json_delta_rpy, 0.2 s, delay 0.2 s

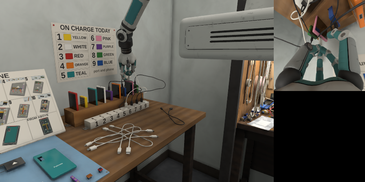R 748 -234 200, 25 -36 -90, 96 -6 29, 0, tips 0 -4 143, 46 -17 147, 4 6 143, -6 11 148, -10 0 147. Base. Camera -31 560 354, 65 -72 -23, -74 -67 -1

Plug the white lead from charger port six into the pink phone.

{}
